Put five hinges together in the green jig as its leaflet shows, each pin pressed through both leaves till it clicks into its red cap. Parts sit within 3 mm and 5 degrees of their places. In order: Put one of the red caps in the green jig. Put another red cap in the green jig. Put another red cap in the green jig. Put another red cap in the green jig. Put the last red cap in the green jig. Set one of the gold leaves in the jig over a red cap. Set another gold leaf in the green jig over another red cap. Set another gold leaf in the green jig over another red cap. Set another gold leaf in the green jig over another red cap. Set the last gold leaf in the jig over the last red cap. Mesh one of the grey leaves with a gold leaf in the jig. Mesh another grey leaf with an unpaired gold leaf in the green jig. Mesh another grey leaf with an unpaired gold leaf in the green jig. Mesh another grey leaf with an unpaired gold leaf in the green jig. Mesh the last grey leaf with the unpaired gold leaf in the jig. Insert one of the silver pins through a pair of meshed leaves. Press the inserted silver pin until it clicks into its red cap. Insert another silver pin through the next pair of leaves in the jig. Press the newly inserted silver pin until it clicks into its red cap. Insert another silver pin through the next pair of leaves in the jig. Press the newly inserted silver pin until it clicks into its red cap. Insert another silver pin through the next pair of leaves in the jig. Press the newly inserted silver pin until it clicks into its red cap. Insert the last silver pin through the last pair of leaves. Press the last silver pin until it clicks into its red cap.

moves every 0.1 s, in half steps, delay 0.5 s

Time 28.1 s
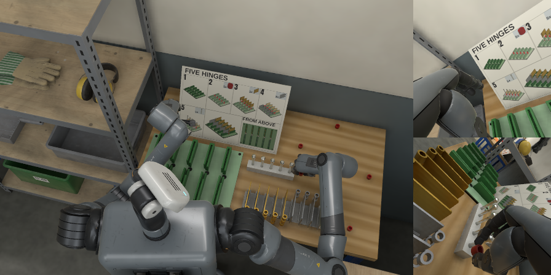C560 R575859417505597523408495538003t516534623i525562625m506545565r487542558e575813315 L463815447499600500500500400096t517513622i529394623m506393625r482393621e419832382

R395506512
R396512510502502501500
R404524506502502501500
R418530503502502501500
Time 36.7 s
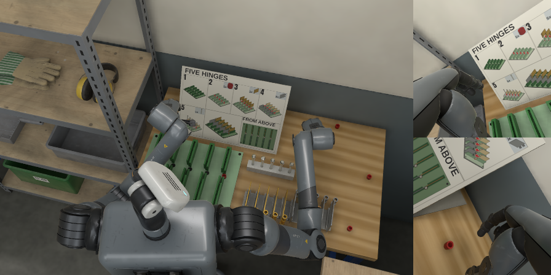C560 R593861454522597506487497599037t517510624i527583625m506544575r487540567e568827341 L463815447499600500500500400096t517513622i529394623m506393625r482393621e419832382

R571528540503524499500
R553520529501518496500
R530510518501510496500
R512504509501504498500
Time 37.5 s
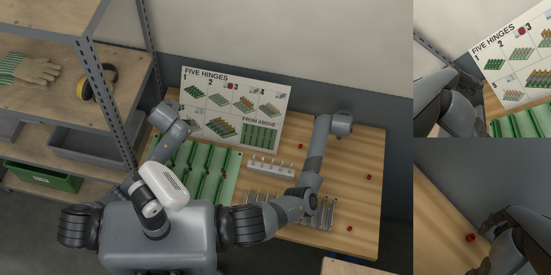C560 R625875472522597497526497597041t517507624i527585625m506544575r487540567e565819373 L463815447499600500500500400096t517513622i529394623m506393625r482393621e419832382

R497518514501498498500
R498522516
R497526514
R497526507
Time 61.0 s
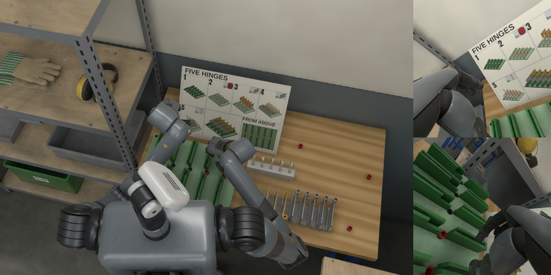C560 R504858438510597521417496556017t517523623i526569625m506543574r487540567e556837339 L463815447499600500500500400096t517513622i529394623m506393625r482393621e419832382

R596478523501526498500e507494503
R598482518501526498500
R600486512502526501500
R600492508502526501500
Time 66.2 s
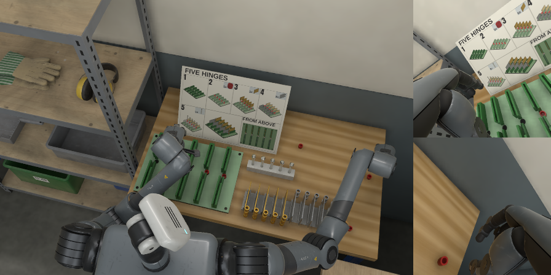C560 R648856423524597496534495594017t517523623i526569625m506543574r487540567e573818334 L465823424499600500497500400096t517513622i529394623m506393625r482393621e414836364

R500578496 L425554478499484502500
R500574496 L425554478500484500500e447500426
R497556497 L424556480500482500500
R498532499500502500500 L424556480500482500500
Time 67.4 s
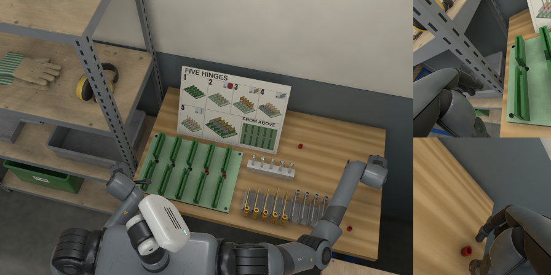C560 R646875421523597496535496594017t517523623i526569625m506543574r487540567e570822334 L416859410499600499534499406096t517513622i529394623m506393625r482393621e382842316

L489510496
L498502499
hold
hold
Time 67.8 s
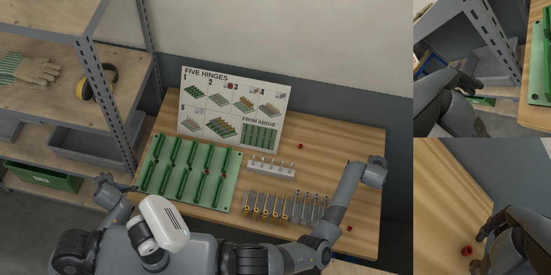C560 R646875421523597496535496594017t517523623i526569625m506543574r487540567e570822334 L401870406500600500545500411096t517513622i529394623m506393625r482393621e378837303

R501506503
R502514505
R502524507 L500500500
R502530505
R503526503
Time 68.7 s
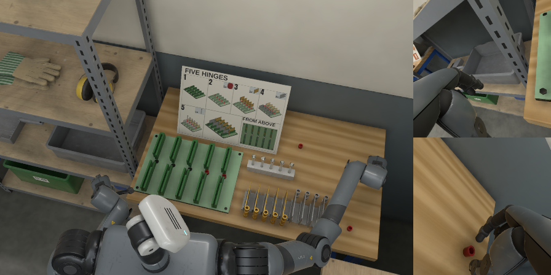C560 R647877421523597496535496594017t517523623i526569625m506543574r487540567e569821336 L399872405499600499546500411096t517513622i529394623m506393625r482393621e377836301

Rt500502500i500498500
Rt500504500i499496500
hold
Rt500504500i499495500
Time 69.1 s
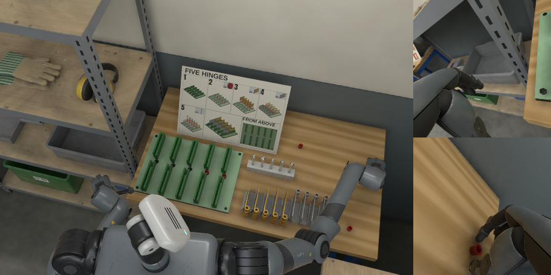C560 R647882422523597496535496594017t517523623i526569625m506543574r487540567e569821338 L399872405499600499546500411096t517513622i529394623m506393625r482393621e377836301

Rt500503500i499495500
Rt500503500
Rt500503500i499495500
Rt500503500i499495500
Rt500504500i499495500
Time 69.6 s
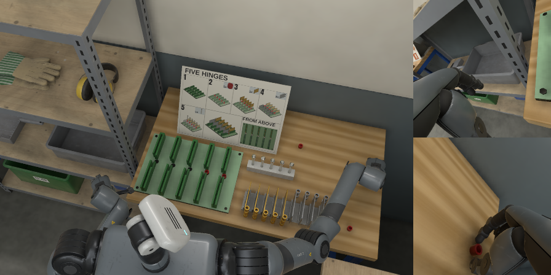C560 R647882422523597496535496594012t517526623i525566625m506543574r487540567e569821338 L399872405499600499546500411096t517513622i529394623m506393625r482393621e377836301

Rt501501500i500498499
Rt501505498i500494497m500500498r500500498
Rt501506498m500500497r500500497
Rt501508498i500493498
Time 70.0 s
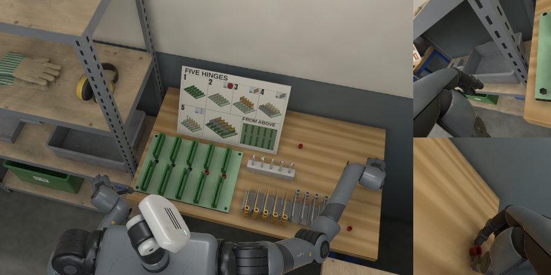C560 R647882422523597496535496594006t517530623i525561625m506543574r487540567e569821338 L399872405499600499546500411096t517513622i529394623m506393625r482393621e377836301

Rm500500497r500500497
Rm500500497r500500497
Rt501506499m500500497
Rm500500497r500500497
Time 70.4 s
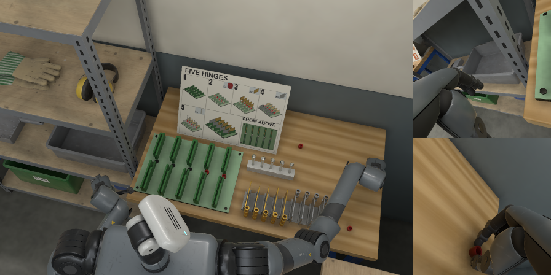C560 R647882422523597496535496594005t517530624i525559625m506544574r487540566e569821338 L399872405499600499546500411096t517513622i529394623m506393625r482393621e377836301

R500498500
R500488500m500500497r500501498
R498478499500498500500
R486474497500496500500
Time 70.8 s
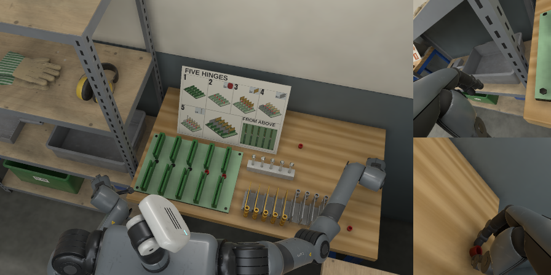C560 R647882422523597496535496594004t516531623i525559625m506544570r487540562e569821338 L399872405499600499546500411096t517513622i529394623m506393625r482393621e377836301

R469474492500494500500m500501499r500501499
R443474487500488500500
R419474482500482500500
R403474478500480500500
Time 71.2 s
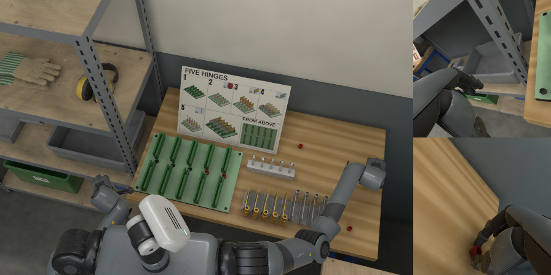C560 R647882422523597496535496594004t516531623i525559625m506544567r487540560e569821338 L399872405499600499546500411096t517513622i529394623m506393625r482393621e377836301

R398474476499478502500
R396474476499476502500
R396474476499476502500
R393476479499478502500
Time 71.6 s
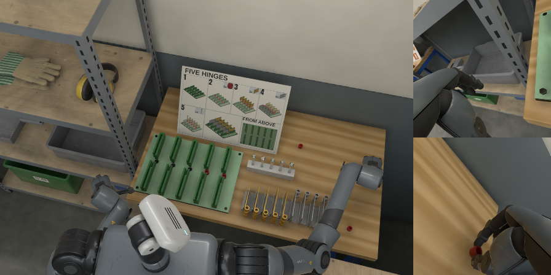C560 R640876420524597497530496595004t516531623i525559625m506544565r487542558e568825329 L399872405499600499546500411096t517513622i529394623m506393625r482393621e377836301

R393478483499478502500
R394480488497476501500
R391482493497476501500
R392486498499476502500
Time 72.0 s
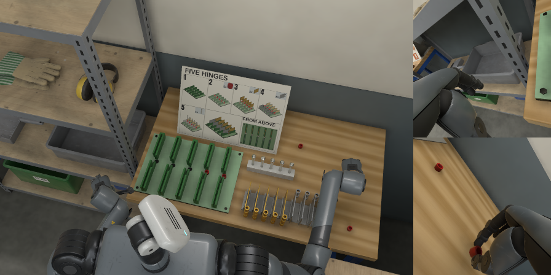C560 R622870416524597501516495599004t516531623i525559625m506545565r487542558e564831313 L399872405499600499546500411096t517513622i529394623m506393625r482393621e377836301

R392490502499476504500
R392492508499476502500
R392494515499478502500e484512509
R394496520499478502500e482514519
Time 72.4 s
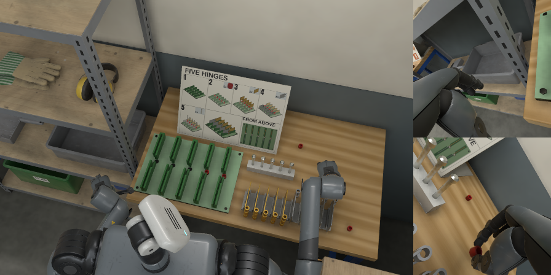C560 R599864412524597505499495600004t516531623i525559625m506545565r487542558e560833302 L399872405499600499546500411096t517513622i529394623m506393625r482393621e377836301

R393498524500478500500
R395500524500478500500t502507499
R396500525499478502500
R396500527499476502500
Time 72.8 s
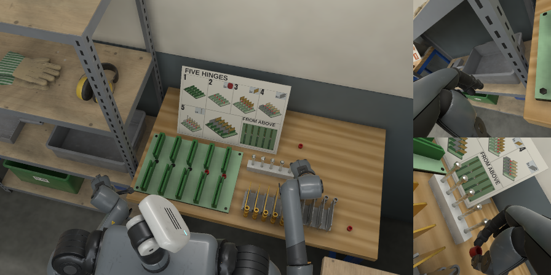C560 R572861412522597509479496598004t516531623i525559625m506545565r487542558e558834299 L399872405499600499546500411096t517513622i529394623m506393625r482393621e377836301

R396500527499476502500
R396502525500478500500
R396502525502478501500
R394500526501478503500
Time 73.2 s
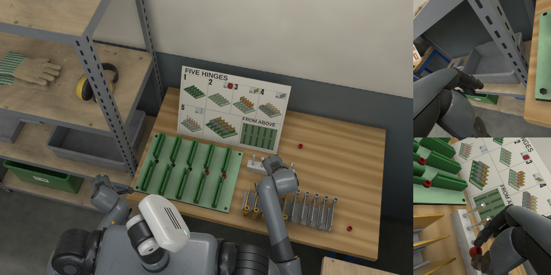C560 R549860417521597512464496593004t516531623i525559625m506545565r487542558e554837304 L399872405499600499546500411096t517513622i529394623m506393625r482393621e377836301

R395502524499478502500e468510552
R396504525500478500500
R396504525500478500500
R395504524502478501500
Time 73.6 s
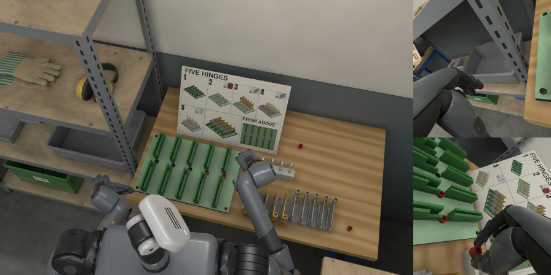C560 R525860423518597515448496585004t516531624i525559625m506545565r487542558e552839314 L399872405499600499546500411096t517513622i529394623m506393625r482393621e377836301

R395504522501478503500
R395506522499478502500
R397506523500478500500
R396506525502478501500
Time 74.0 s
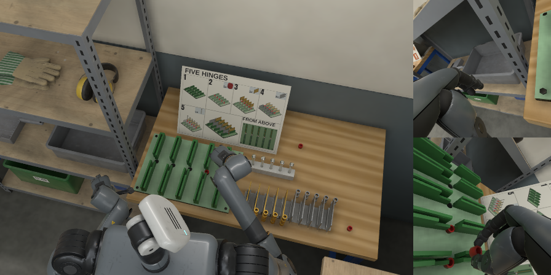C560 R502861428515597518434496575004t516531624i525559625m506545565r487542558e545841325 L399872405499600499546500411096t517513622i529394623m506393625r482393621e377836301

R395506522501478503500e463480559
R402504521501478503500e484466571
R413504521499482502500e491460569
R439504515499488502500e493466553
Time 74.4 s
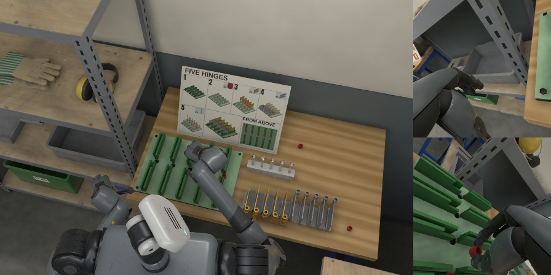C560 R479862434511597520423496563004t516531624i525559625m506545565r487542558e537840338 L399872405499600499546500411096t517513622i529394623m506393625r482393621e377836301

R462502509501492503500e502474535
R486500503502496501500e506486517
hold
R500500500499500502500
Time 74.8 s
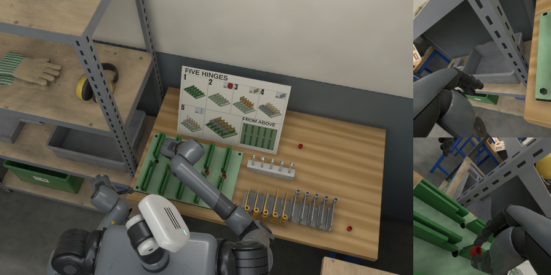C560 R455863439508597522413496549004t516531624i525559625m506545565r487542558e530835352 L399872405499600499546500411096t517513622i529394623m506393625r482393621e377836301

R500500500
hold
R498506499
R497514501
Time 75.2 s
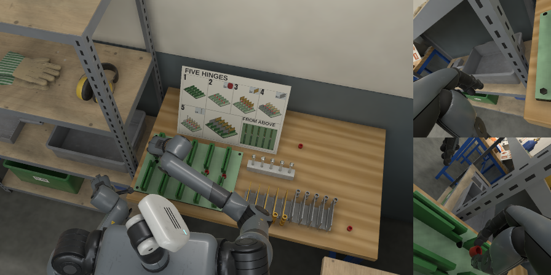C560 R446864441506597523410496543004t516531624i525559625m506545565r487542558e529829361 L399872405499600499546500411096t517513622i529394623m506393625r482393621e377836301

R493522502
R490528503501498498500e497494507
R491524501e503488514
R495516502e504490512
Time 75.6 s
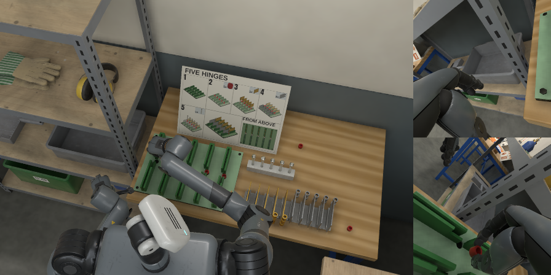C560 R446864441506597523410495543004t516531624i525559625m506545565r487542558e529829361 L399872405499600499546500411096t517513622i529394623m506393625r482393621e377836301

R497508501500500500500e502494505
hold
hold
Rt503507498
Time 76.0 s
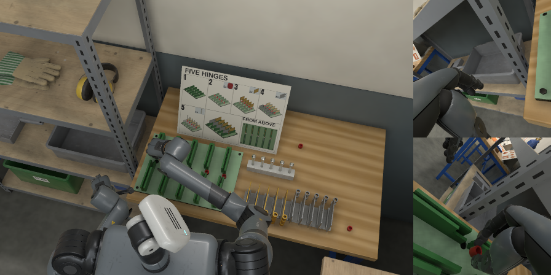C560 R444869441506597523410496542004t516531624i525559625m506545565r487542558e528829361 L399872405499600499546500411096t517513622i529394623m506393625r482393621e377836301

hold
R497508503498500499500
R491516507496500500500
R485518507
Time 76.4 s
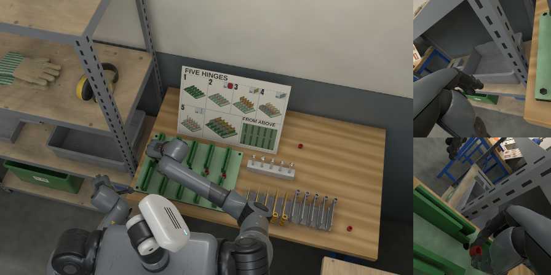C560 R443871442507597523409496542004t516531624i525559625m506545565r487542558e529828363 L399872405499600499546500411096t517513622i529394623m506393625r482393621e377836301

R483518504
R486518503
R488516504
R492512503
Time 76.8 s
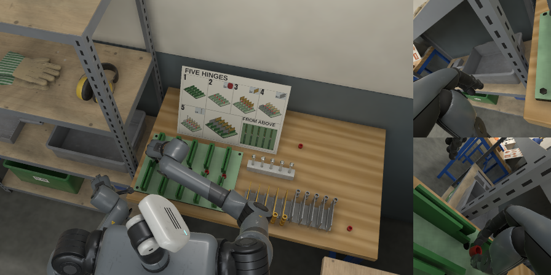C560 R443872442507597522410497542004t517531624i525559625m506545565r487542558e528827363 L399872405499600499546500411096t517513622i529394623m506393625r482393621e377836301

R494508500
R496504500
R496504500
R496504500
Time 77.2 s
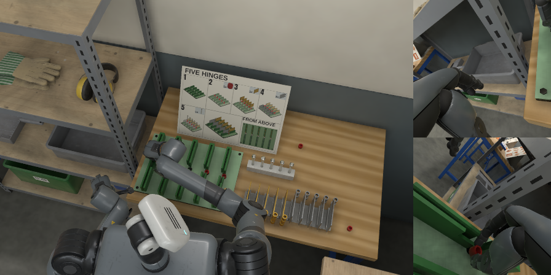C560 R440876443506598521409497542004t518531624i525559625m506545565r487542558e525827364 L399872405499600499546500411096t517513622i529394623m506393625r482393621e377836301

R498504499
Rt501507498
R501504498
hold
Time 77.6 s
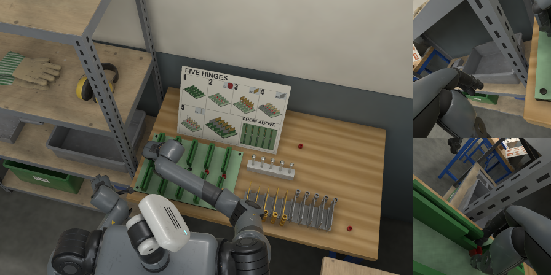C560 R439878444506598521409497542004t517531624i525559625m506545565r487542558e523827364 L399872405499600499546500411096t517513622i529394623m506393625r482393621e377836301

hold
Rt501503499i500497499
R500502500t501500500i500500501
Rt500499500i500501500
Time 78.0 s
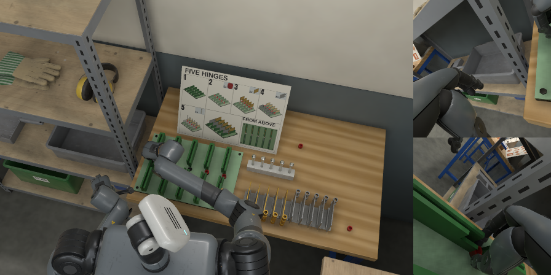C560 R438878444506598521409497542004t517531624i525559625m506545565r487542558e522827364 L399872405499600499546500411096t517513622i529394623m506393625r482393621e377836301

Rt500499500i500502500
Rt500498500i500503500
Rt500498500i500504500
Rt500492500i501512500m500499504r500499503
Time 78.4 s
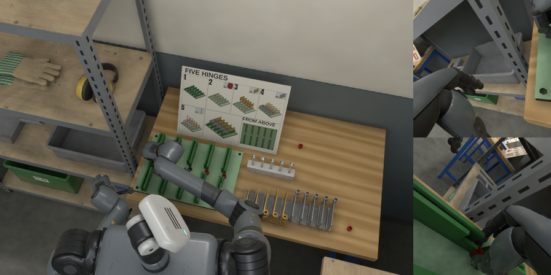C560 R438878444506598521409496542004t517531623i525559625m506545565r487542558e522827364 L399872405499600499546500411096t517513622i529394623m506393625r482393621e377836301

Ri501514500m500500506r500499505
Rt500496500i501513500m500499507r500499506
Ri501509500m500500506r500499505
Rr500499504
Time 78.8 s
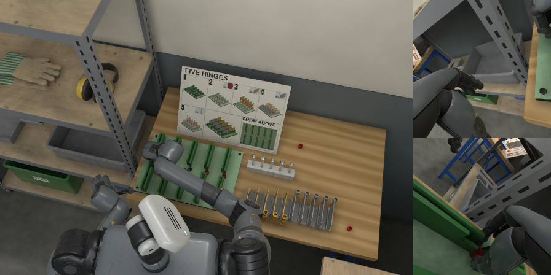C560 R438878444506598521409497542007t516528624i525559625m506545565r487542558e522827364 L399872405499600499546500411096t517513622i529394623m506393625r482393621e377836301

R502500501i500503500
R500498500i500501500m500500501r500500501
R500498500i500499500
Ri500497501
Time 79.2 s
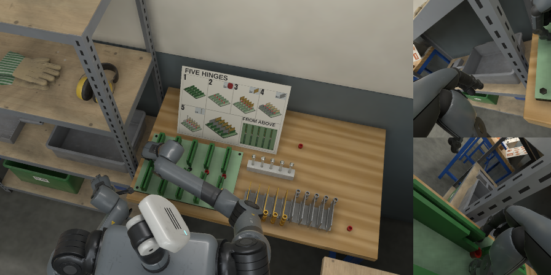C560 R438879444506598521409497542019t516522624i526571625m506544571r487541563e522827364 L399872405499600499546500411096t517513622i529394623m506393625r482393621e377836301

Ri500495501
hold
Ri500496500
hold
hold
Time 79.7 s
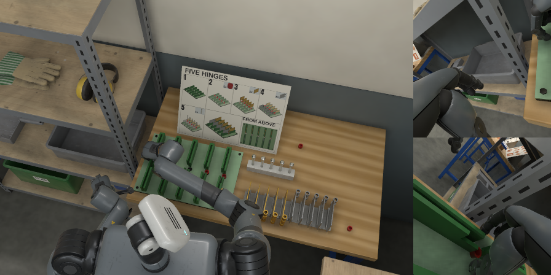C560 R438878444506598521409497542021t516522624i526575624m506544574r487540566e522827364 L399872405499600499546500411096t517513622i529394623m506393625r482393621e377836301

R500490500
R500476500
R502456501e521480519
R509442499e531474525
R529448498500502500500e534490506
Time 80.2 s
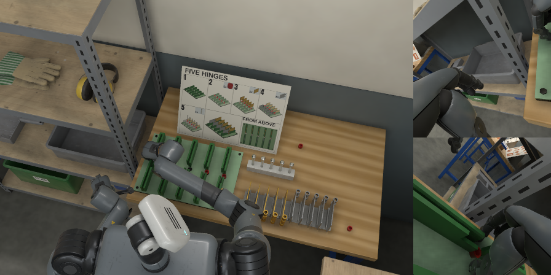C560 R438878444506598521409497542018t516522624i526570625m506544575r487540566e522827364 L399872405499600499546500411096t517513622i529394623m506393625r482393621e377836301

R555460495500504500500e541504488
R581470494500506500500e556508476
R596476496500508500500e568504472
R602482496498508499500
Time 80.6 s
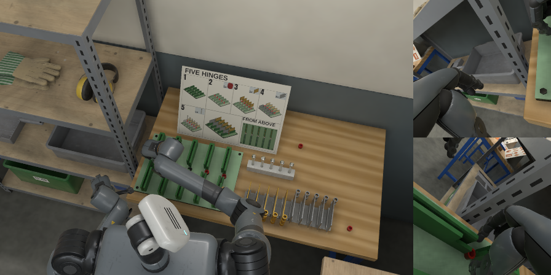C560 R438873444506598521409497542018t516522624i526569625m506544575r487540566e524825366 L399872405499600499546500411096t517513622i529394623m506393625r482393621e377836301

R603482494498508499500
R600480495500508500500
R602478496500508500500
R602480496500508500500
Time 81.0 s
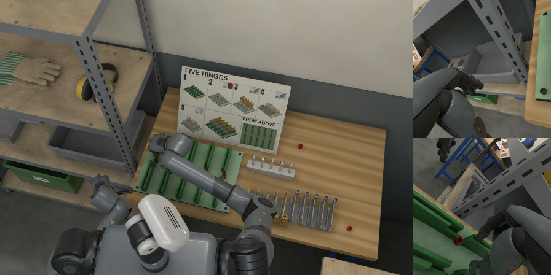C560 R447864443507597521410496544018t516522624i526569625m506544575r487540566e535825364 L399872405499600499546500411096t517513622i529394623m506393625r482393621e377836301

R605480495498510499500
R604482497498508499500
R603484498500508500500
R603486500501508498500
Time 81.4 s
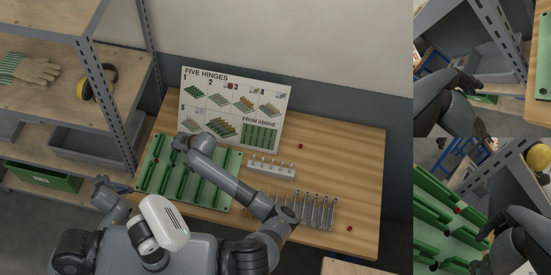C560 R469860442508597521413496550018t516522624i526569625m506544575r487540566e550824357 L399872405499600499546500411096t517513622i529394623m506393625r482393621e377836301

R603486500500508500500
R604490503500508500500
R603492505500508500500
R602494507500508500500
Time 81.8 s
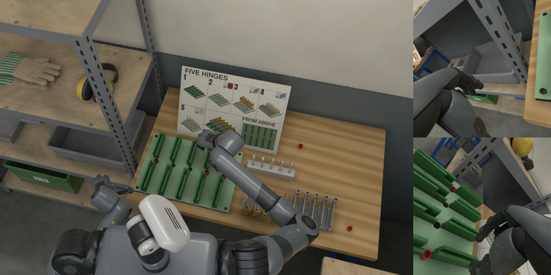C560 R495855441509597521417496556018t516522624i526569625m506544575r487540566e563820348 L399872405499600499546500411096t517513622i529394623m506393625r482393621e377836301

R604496507500508500500
R603498509500508500500
R603502511500510500500
R604510514501510498500
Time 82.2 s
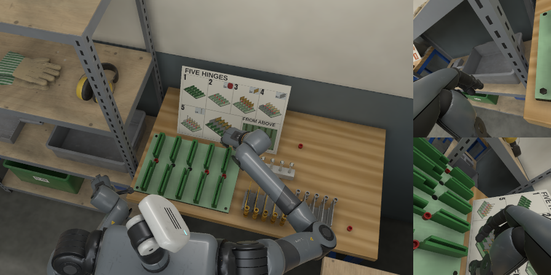C560 R518852441511597521421496561018t516522624i526569625m506544575r487540566e573814340 L399872405499600499546500411096t517513622i529394623m506393625r482393621e377836301

R599518516501508498500
R597530522500508500500
R593540526500510500500
R583552529500510500500
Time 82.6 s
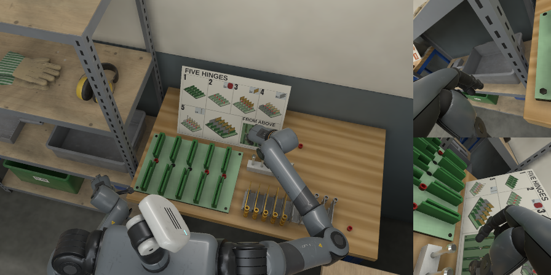C560 R541851443511597520424495565018t516522624i526569625m506544575r487540566e579809334 L399872405499600499546500411096t517513622i529394623m506393625r482393621e377836301

R575558533500508500500
R565560533501508498500
R553560531501508498500
R535546522501506498500
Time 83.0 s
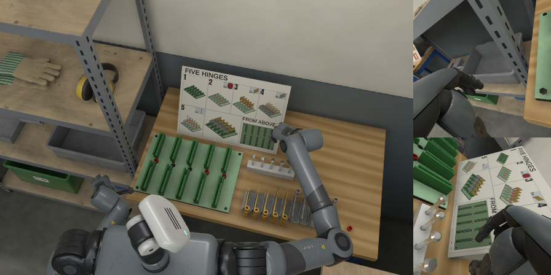C560 R561854446513597520429495570018t516522624i526569625m506544575r487540566e580807334 L399872405499600499546500411096t517513622i529394623m506393625r482393621e377836301

R518528513
R509512505
hold
hold
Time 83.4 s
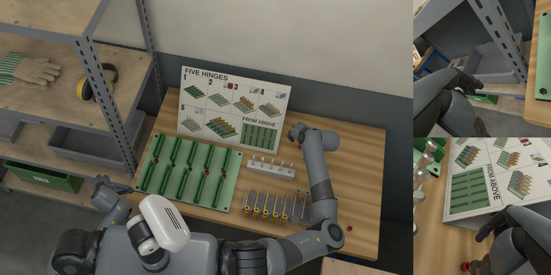C560 R580868454514597518434495575018t516522624i526569625m506544575r487540566e576809342 L399872405499600499546500411096t517513622i529394623m506393625r482393621e377836301

hold
R499508504
R498516506
R495524507
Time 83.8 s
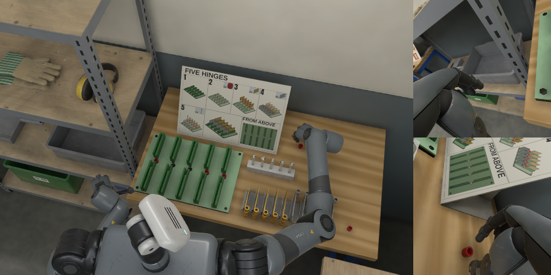C560 R586875457515597518436495577018t516522624i526569625m506544575r487540566e572810349 L399872405499600499546500411096t517513622i529394623m506393625r482393621e377836301

R495530507500502500500
R499526504
R500518500
R500508500
